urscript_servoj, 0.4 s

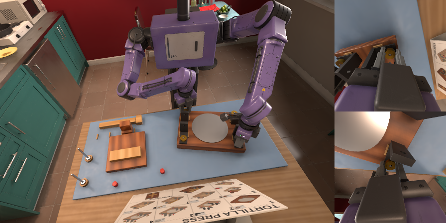R joints 55 17 119 110 -4 154 168, 402 -13 71, 0 0 -100, 42 -91 0, 29. L joints 127 13 21 79 -13 -64 98, 590 208 72, 0 0 -100, 85 -53 0, 29. Torso joints 769. Base. Camera 950 -41 709, -65 -8 -76, -1 100 -9
servoj([0.9535, 0.3054, 2.0800, 1.9230, -0.0633, 2.6868, 2.9248]) # right
rq_move(178) # right
servoj([2.2101, 0.2254, 0.3725, 1.3756, -0.2338, -1.1226, 1.7033]) # left
rq_move(177) # left
set_torso([0.769])
set_base([0.000, 0.000, 0.0000])

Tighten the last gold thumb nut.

servoj([0.9799, 0.3171, 2.0570, 1.9224, 0.0065, 2.6349, 2.7722]) # right
rq_move(137) # right
servoj([2.1641, 0.3253, 0.5033, 1.3773, -0.3924, -1.1879, 1.1771]) # left
rq_move(255) # left
